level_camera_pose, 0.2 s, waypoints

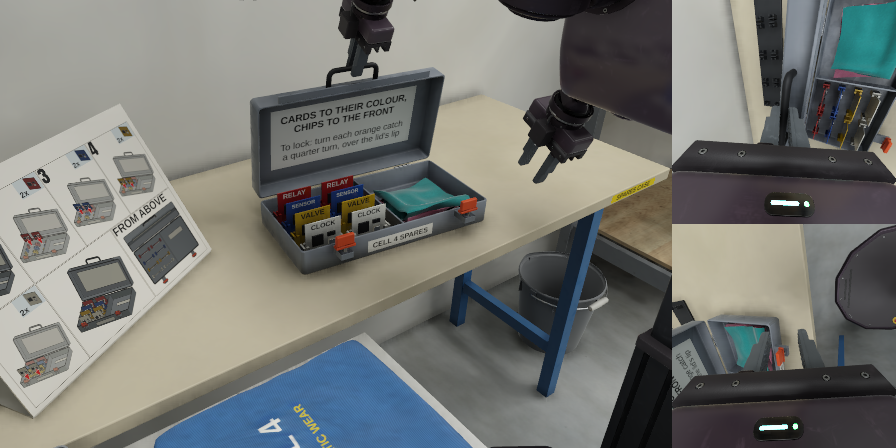R 351 490 972, -17 93 34, 42 38 -83, 35. L 34 348 1106, -18 92 35, 42 40 -82, 10. Base. Camera 638, 0 53 85, 100 0 0
R588623493483593534542538417035 L509587526482592535542540418010 B500500500

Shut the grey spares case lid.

L511588522481591536541540418008
